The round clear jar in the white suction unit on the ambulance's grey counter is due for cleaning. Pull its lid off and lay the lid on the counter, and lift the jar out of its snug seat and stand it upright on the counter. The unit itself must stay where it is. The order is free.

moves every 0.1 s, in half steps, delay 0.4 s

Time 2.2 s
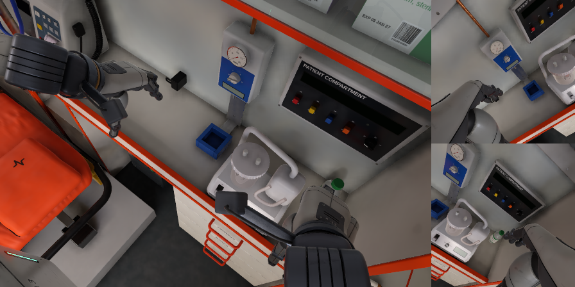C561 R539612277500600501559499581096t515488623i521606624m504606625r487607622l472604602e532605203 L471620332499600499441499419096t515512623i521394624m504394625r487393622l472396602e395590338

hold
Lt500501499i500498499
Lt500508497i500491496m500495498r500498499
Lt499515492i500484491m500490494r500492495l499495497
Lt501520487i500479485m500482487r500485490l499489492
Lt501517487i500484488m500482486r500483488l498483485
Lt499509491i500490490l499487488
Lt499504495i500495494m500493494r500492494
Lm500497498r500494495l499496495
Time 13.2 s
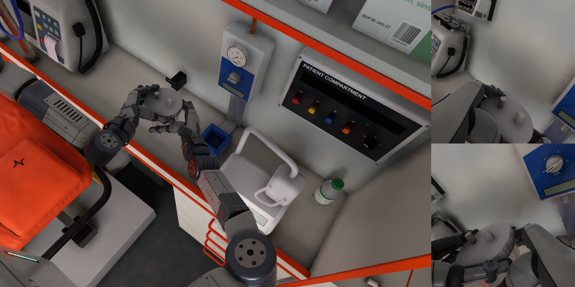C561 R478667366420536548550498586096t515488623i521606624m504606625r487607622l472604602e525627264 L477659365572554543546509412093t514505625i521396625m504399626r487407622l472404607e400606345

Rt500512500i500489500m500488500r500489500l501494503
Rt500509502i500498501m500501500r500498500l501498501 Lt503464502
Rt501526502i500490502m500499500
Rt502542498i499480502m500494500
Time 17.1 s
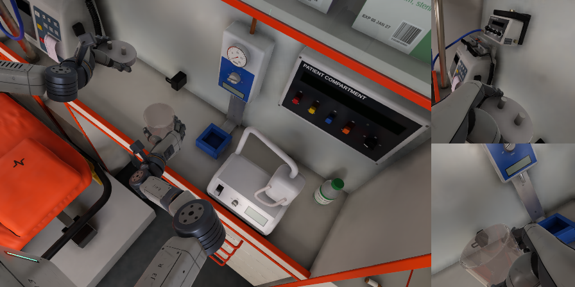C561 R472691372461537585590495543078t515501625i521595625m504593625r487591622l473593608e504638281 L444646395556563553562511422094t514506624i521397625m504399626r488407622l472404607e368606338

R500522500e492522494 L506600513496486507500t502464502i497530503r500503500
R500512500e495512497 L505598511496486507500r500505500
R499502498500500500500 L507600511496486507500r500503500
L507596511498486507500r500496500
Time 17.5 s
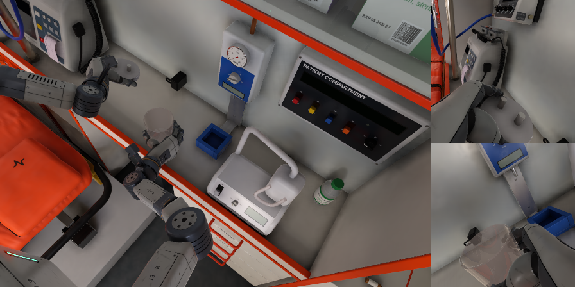C561 R471698372469537587593495536078t515501625i521595625m504593625r487591622l473593608e499647280 L442667400545568558570513430094t514506624i521397625m504399626r488407622l472404607e378612343

R500498500 L505590509498488507500
L502578506497492505500
L501566502r500505500
L500550500
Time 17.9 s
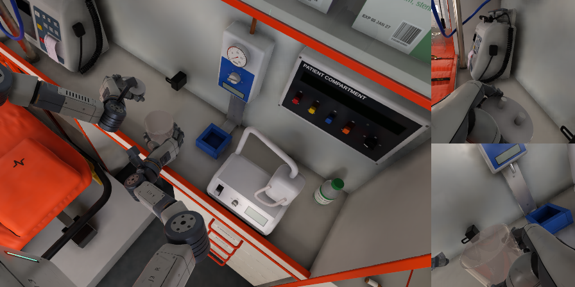C561 R471701372469537587593495536078t515501625i521595625m504593625r487591622l473593608e498651279 L443690403535571561577516438093t514506624i521397625m504399626r488410622l472404607e393622347

L500536500
L500526500r500495500
L500520500
L500510500
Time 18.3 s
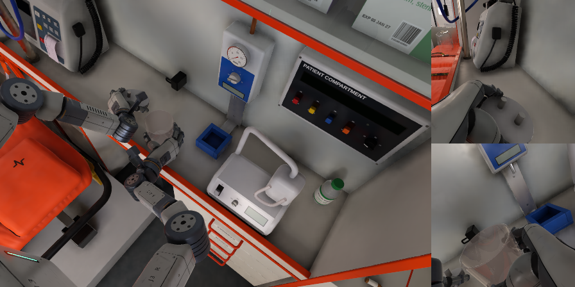C561 R471701372469537587593495536078t515501625i521595625m504593625r487591622l473593608e498650279 L444709405529573562580517443093t514506624i521397625m504399626r488409622l472404607e403634345

L499506498r500504500
hold
hold
Li498530504r500496500
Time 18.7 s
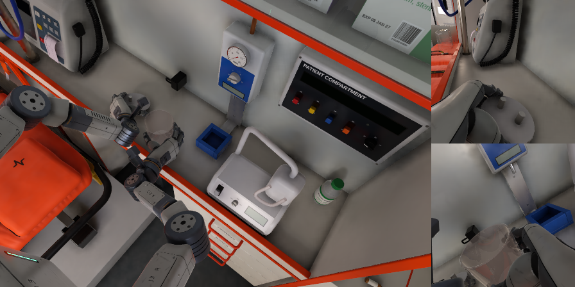C561 R471701372469537587593495536078t515501625i521595625m504593625r487591622l473593608e498650279 L444713405529573562580517443093t516506624i520397625m504399626r488406622l472404607e405638344

R500502500t502541495i498475500r502495500
R501506502e498512494
R501508502e500518492 Lt497464502i498531504r500504500
R502508499e500516492
R500500500e501496502 L500500500500500500500
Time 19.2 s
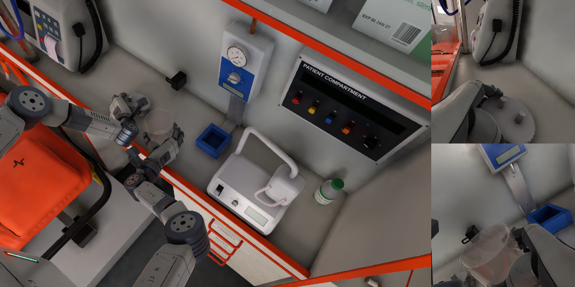C561 R471701372469537587593495536078t515501625i521595625m504593625r487591622l473593608e498650279 L444714405529573562580517442093t517506625i520397625m504400626r488410622l472404607e405638344

Lr500496499
hold
hold
R502500499 Lt497464502r500500501
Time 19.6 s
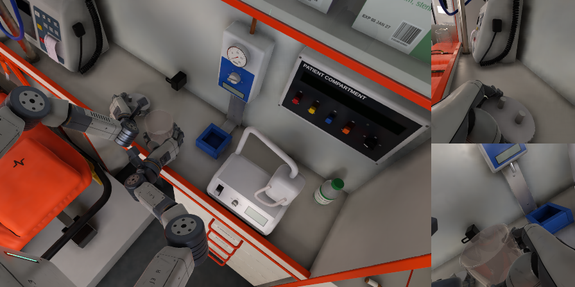C561 R471701372469537588593495536078t515501625i521595625m504593625r488591621l473593608e498653278 L444714405529573562580517442093t517506625i521396625m504400626r488408622l472404607e405638344

hold
L500500500500500500500r500505501
hold
hold
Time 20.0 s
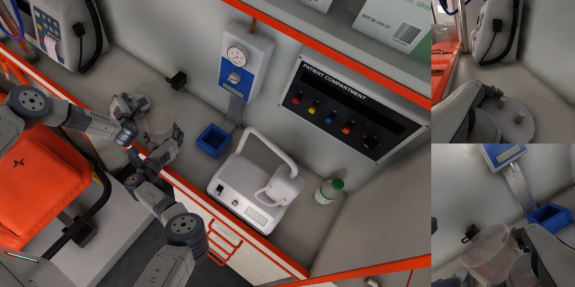C561 R471701372469537587593495536078t516501625i521595625m504593625r488591621l473593608e498652279 L444714405529573562580517443093t516506624i521397625m504400626r488405621l472404607e405638344

Lr500496499
Rt500531498i499481501m501492500r500497500 Lt498473503i498523504m502514500r500496499
Rt500511501i500494501m500497500r500499500 Lt499491502i499508502m501505500r500499500
Rt500499500i500501500m500501500r500501500l500501500 Lt500501499i500499500m500499500r500502501l500499500
Rt500497500i500503500m500503500r500503500l500503499 Lt500502498i500497499m500497500r500500501l500497499
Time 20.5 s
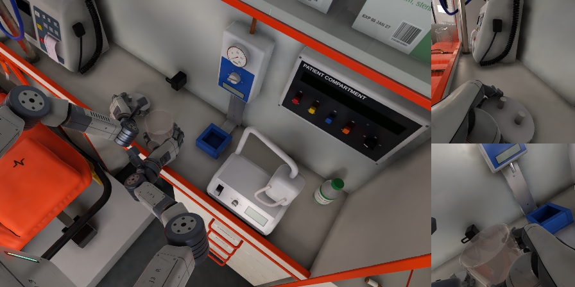C561 R471701372469537587593495536078t516501625i521595625m504593625r488591621l473593608e498652279 L444713405530572562580516443093t515506624i521397625m504399626r488410622l472404607e404638344

Rt501496500i500505500m500505500r500506500l500505498 Lt500504497i500496498m500495499r500496500l500495498
Rt501491499i500510499m500512500r500512500l500510495 Lt500511495i500492495m500489495r500482497l500486492
Rt500491498r500509500 Lt500512495i500494496r500482496
Rt500495499i500504499r500507500l499507496 Lt500506498i500494496r500486496
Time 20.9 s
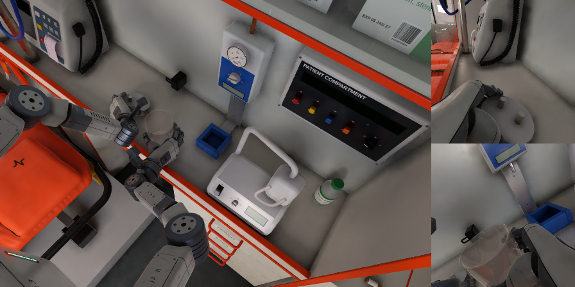C561 R471701372469537587593495536080t515499625i521595625m504593625r487591621l473593608e498652279 L444713405530573562580516443096t515508624i521396625m504399626r488407622l472404607e404638344

Rr500504500l499504498 Li500496497l499496497
Li500496497r500497499
R499500498 L500498500i500496497
R506496484e518504489 L499484498i500496497
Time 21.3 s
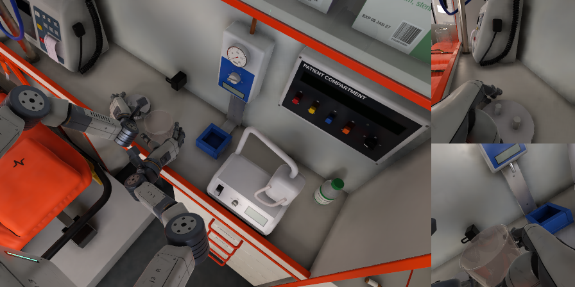C561 R472701372469537587593495536096t515490624i521606624m504605626r487603622l473600604e498652279 L444714405529573562580517443096t515518619i521391623m504388622r488393620l472393600e404638344

R512492470 L497468497
R516488458 L496454493
R516484454 L495444491
R517478450 L492434488
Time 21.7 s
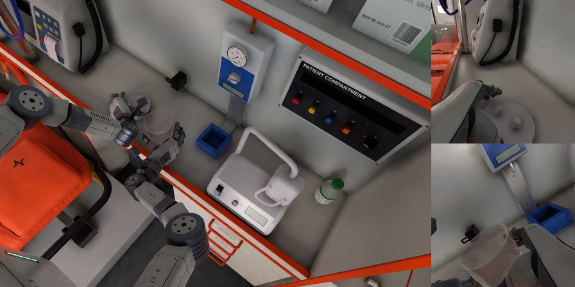C561 R471701372469537587593495536096t516488623i521606624m504606625r487607622l472604602e498652279 L444714404529573562580517443096t515519619i521391623m504387621r488386618l472391599e404638344

R517472450 L489426484
R518462452 L487426483
R517458456e538464481 L488432485
R513464465e526458495 L491448488
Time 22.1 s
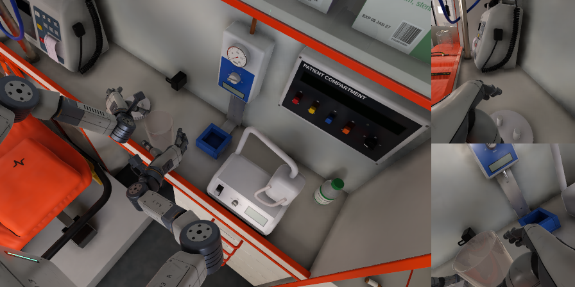C561 R474699365469537587593495535096t516488623i521606624m504606625r487607622l472604602e507651274 L443706403529573562580517443096t515519619i521391623m504387621r488386618l472391599e400632346

R508476477e513464503 L494468493
R504490491e504478505 L498486499
L500496500
R500500500
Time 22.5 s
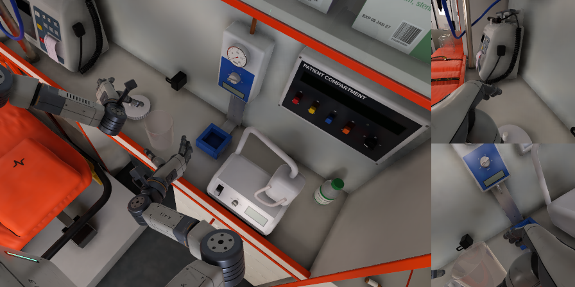C561 R478691353469537587593495536096t516488623i521606624m504606625r487607622l472604602e516645269 L440688400529573562580517443096t515519619i521391623m504386621r488386618l472390599e392622347

R500500500
hold
hold
hold
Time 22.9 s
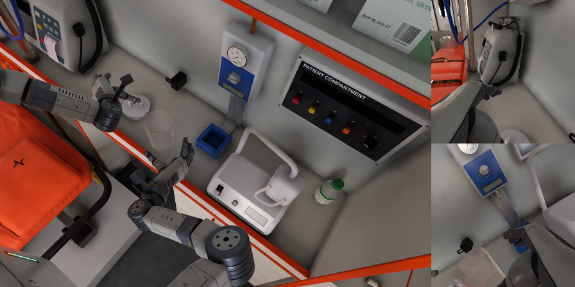C561 R479688350469537587593495536096t516488623i521606624m504606625r487607622l472604602e518639270 L439684399529573562580517443096t515519619i521391623m504386621r488386618l472390598e389620346

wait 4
Ll500499499
hold
hold
Ll499497498
hold
Ll500498498
hold
hold
hold
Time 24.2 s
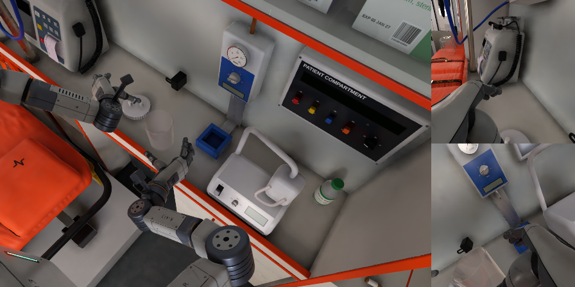C561 R479688350469537587593495536096t516488623i521606624m504606625r487607622l472604602e518639270 L439684399529573562580517443096t515519619i521391623m504386621r488386618l472390598e389620346

hold
hold
hold
hold
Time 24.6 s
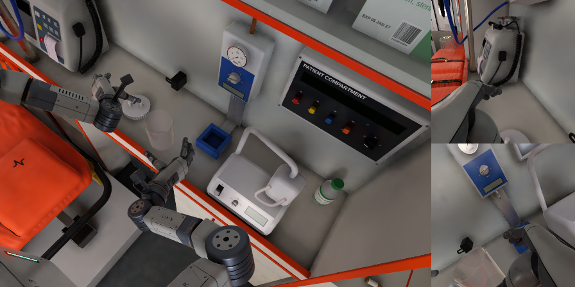C561 R479688350469537587593495536096t516488623i521606624m504606625r487607622l472604602e518639270 L439684399529573562580517443096t515519619i521391623m504386621r488386618l472389597e389620346

hold
hold
hold
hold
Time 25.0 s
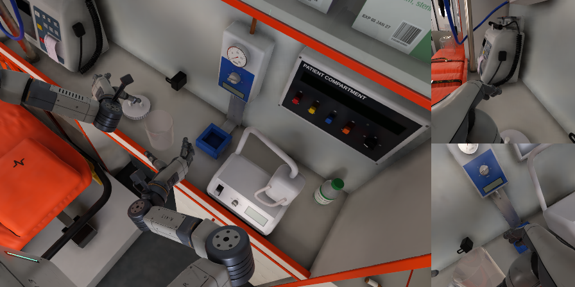C561 R479688350469537587593495536096t516488623i521606624m504606625r487607622l472604602e518639270 L439684399529573562580517443096t515519619i521391623m504386621r488386618l472389597e389620346

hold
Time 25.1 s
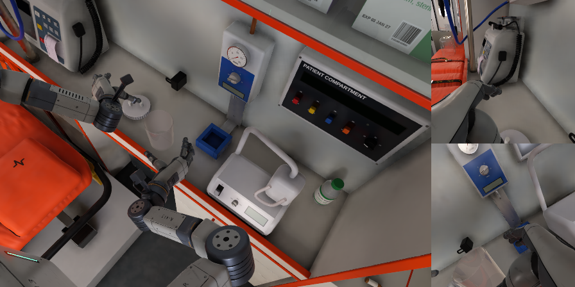C561 R479688350469537587593495536096t516488623i521606624m504606625r487607622l472604602e518639270 L439684399529573562580517443096t515519619i521391623m504386621r488386618l472389597e389620346

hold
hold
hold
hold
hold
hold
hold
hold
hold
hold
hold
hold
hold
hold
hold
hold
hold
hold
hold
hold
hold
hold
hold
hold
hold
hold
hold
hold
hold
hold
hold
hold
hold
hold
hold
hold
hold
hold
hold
Li500497498
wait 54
Li501497498
Li501497498
Li500497497
Li500496497
hold
hold
hold
hold
hold
hold
hold
hold
hold
hold
hold
hold
hold
hold
hold
hold
hold
hold
hold
hold
hold
hold
hold
hold
hold
hold
hold
hold
hold
hold
hold
hold
hold
hold
hold
hold
hold
hold
hold
hold
done
